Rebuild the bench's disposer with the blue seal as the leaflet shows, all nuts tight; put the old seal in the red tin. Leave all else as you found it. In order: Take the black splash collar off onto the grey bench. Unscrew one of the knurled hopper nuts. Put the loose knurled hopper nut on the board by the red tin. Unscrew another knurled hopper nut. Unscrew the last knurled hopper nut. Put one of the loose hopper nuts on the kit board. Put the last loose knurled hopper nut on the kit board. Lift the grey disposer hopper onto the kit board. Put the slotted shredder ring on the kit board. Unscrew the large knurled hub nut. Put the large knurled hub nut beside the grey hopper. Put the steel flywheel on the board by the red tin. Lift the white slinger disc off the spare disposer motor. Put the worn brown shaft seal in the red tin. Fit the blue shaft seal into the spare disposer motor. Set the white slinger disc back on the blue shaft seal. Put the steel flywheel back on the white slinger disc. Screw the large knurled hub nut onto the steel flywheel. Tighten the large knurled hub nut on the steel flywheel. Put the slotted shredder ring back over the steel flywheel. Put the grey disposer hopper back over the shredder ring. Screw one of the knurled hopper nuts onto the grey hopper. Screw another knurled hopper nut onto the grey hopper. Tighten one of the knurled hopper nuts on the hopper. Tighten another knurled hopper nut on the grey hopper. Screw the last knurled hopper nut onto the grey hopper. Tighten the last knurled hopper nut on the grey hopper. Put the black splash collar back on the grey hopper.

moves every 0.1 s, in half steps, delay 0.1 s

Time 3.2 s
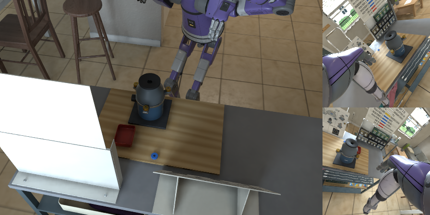C549 R492675583500600500444500417096t515488623i521606624m504606625r487607622e447655642 L569689531500600500556500583096t515512623i521394624m504394625r487393622e650673564

hold
B500499501
B502497504
B503494508
B505491513
B506487517
B508484521
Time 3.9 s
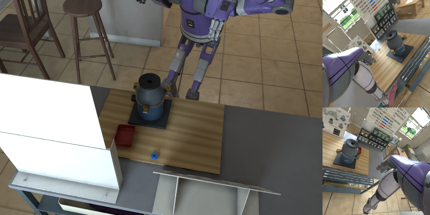C549 R490675582500600500447500415096t515488623i521606624m504606625r487607622e443655639 L569689532500600500553500585096t515512623i521394624m504394625r487393622e649673568

B509482524
B511479528
B512476531
B514474534
B515472538
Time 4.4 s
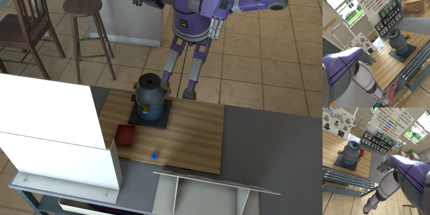C549 R484675576500600500456500410096t515488623i521606624m504606625r487607622e430655627 L568689535500600500544500590096t515512623i521394624m504394625r487393622e643673579

B516471540
B517468544
B518466545
B519464548
B520464549
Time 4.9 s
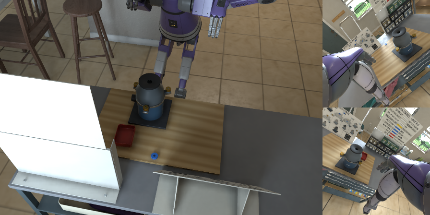C549 R477675567500600500471500404096t515488623i521606624m504606625r487607622e415655608 L566689539500600500529500596096t515512623i521394624m504394625r487393622e632673596

B520463550
B521462552
B521462552
B521462552
B521462552
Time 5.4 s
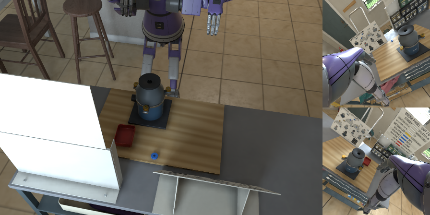C549 R469675552500600500492500400096t515488623i521606624m504606625r487607622e401655582 L562689544500600500508500600096t515512623i521394624m504394625r487393622e617673612

B521462552
B521462551
B520462551
B519464549
B519465547
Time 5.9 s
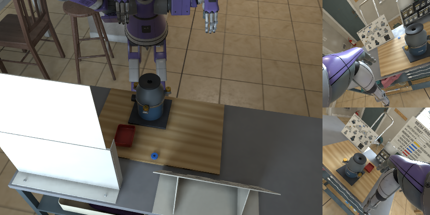C549 R465675539500600500509500400096t515488623i521606624m504606625r487607622e392655554 L557689547500600500491500600096t515512623i521394624m504394625r487393622e598673625

B518466545
B517468543
B516471540
B515473537
B513475534
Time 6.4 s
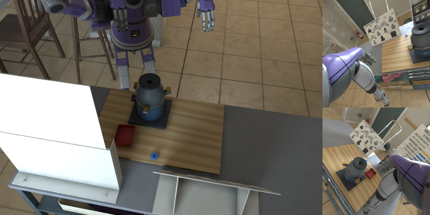C549 R463675526500600500525500403096t515488623i521606624m504606625r487607622e390655530 L553689550500600500475500597096t515512623i521394624m504394625r487393622e582673633

B512477531
B511479528
B509482523
B507485519
B506489516
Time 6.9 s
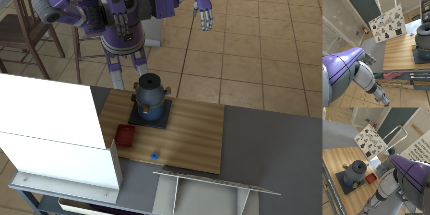C549 R464675517500600500536500407096t515488623i521606624m504606625r487607622e389655515 L550689551500600500464500593096t515512623i521394624m504394625r487393622e570673636

B504492512
B503494508
hold
hold
hold
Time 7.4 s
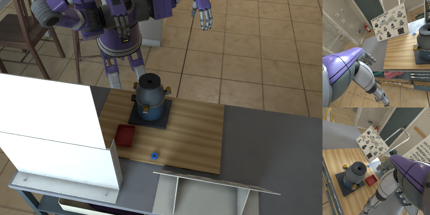C549 R464675515500600500539500408096t515488623i521606624m504606625r487607622e390655511 L550689551500600500462500592096t515512623i521394624m504394625r487393622e568673637

hold
R500502500
R503506505507500497500
R510510514513500492500
R517514523522500489500e495508495
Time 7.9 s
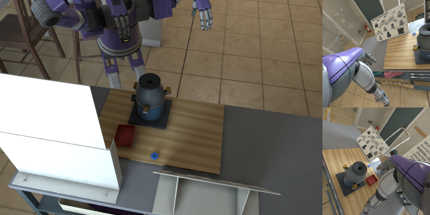C549 R465676517503600505538503408096t515488623i521606624m504606625r487607622e390655510 L550689551500600500462500592096t515512623i521394624m504394625r487393622e568673637

R522518532531500484500e493510495
R526520540539502482500e491514493
R529520551550506479500e492520489
R529514561558510476500e490524488
R532504571570514476500e486526488
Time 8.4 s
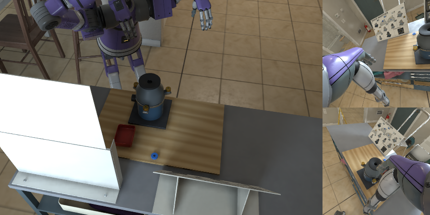C549 R473680531521588542538533413096t515488623i521606624m504606625r487607622e388660508 L550690551500600500462500592096t515512623i521394624m504394625r487393622e568673637

R531492575580518476500e486530486
R531476575590522479500e486534484
R528458569602528483500e482536487
R528438557611534488500e479538489
R527420536622538496500e479540489
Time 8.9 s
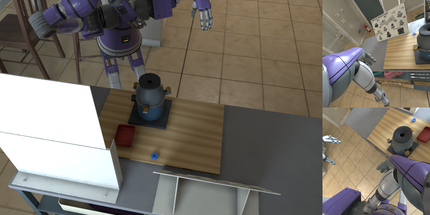C549 R482669552549521585532586460096t515488623i521606624m504606625r487607622e384668505 L550690551500600500462500592096t515512623i521394624m504394625r487393622e568673637

R527410510631538503500e479542489
R526404478640540511500e479544491
R525410441643540517500e479544493
R525420411641538517500e481540495
R522438390631538514500e482532499
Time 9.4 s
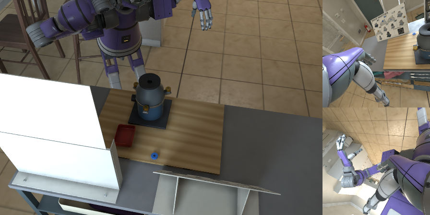C549 R491642541577444530527572564096t515488623i521606624m504606625r487607622e379678503 L550689551500600500462500592096t515512623i521394624m504394625r487393622e568673637

R517460373624538510500
R511482360624540510500
R501510357620540510500
R491540357618538510500
R483566360620540510500
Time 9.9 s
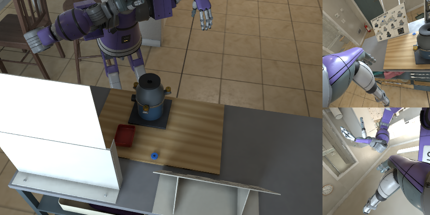C549 R493641501577471444553481583096t515488623i521606624m504606625r487607622e373685504 L550689551500600500462500592096t515512623i521394624m504394625r487393622e568673637

R472588375616540509500
R463606393610540508500
R455620410606542508500
R449624434598542509500
R444626455591544512500e487518504
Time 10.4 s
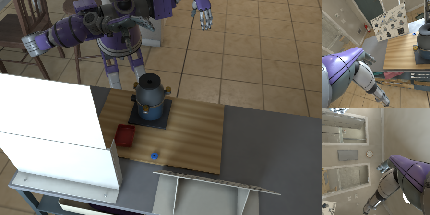C549 R483669474553541426574435518096t515488623i521606624m504606625r487607622e369691506 L550689551500600500462500592096t515512623i521394624m504394625r487393622e568673637

R439626473587544513500e489518504
R439614491575542513500e487512506
R437604503567540514500e489512506
R439592513560536515500e491514505
R442578520552534516500
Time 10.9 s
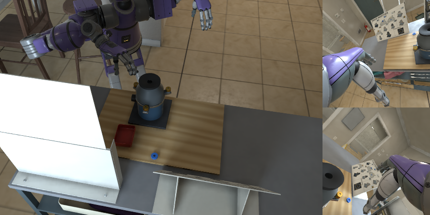C549 R465703471522590461572459445096t515488623i521606624m504606625r487607622e365695507 L550690551500600500462500592096t515512623i521394624m504394625r487393622e568673637

R448566523544530517500
R452556523538526516500
R460542522530522513500
R467532519523518511500
R476524515517514509500
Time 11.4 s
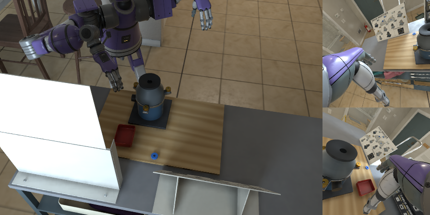C549 R451720479503600495557494418096t515488623i521606624m504606625r487607622e363696509 L550689551500600500462500592096t515512623i521394624m504394625r487393622e568673637

R486514510511508506500
R493506505
hold
R500500500
hold
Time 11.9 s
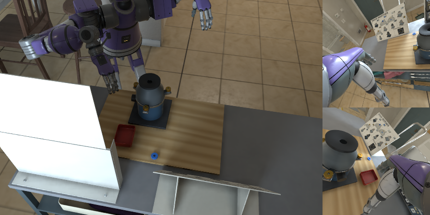C549 R448722481500600500554500416096t515488623i521606624m504606625r487607622e363696509 L550689551500600500462500592096t515512623i521394624m504394625r487393622e568673637

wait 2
L504502501498498502500
L510504500497496506500
L516506498494494511500e508524503
L523510495492492515500e510534503
L526514492491492519500e514544500
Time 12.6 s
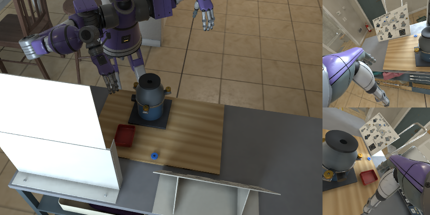C549 R448722481500600500554500416096t515488623i521606624m504606625r487607622e363696509 L553691551493600496458501591096t515512623i521394624m504394625r487393622e570678637

L526520488491492523500e517552492
L527524482490490525500e520560487
L523528471490492527500e524570477
L516532462490494529500
Re500500498 L506536448492498529500e522574449
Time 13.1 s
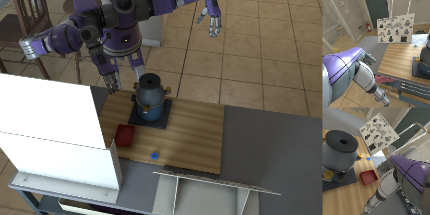C549 R448722481500600500554500416096t515488623i521606624m504606625r487607622e363696509 L558698543467593484451497587096t515512623i521394624m504394625r487393622e576696632

L491538436494502527500e519564440
L475536423496504526500e516558418
L458532417499508522500e512550405
L439524406501512518500e507534396
L423518406502516510500e499516387
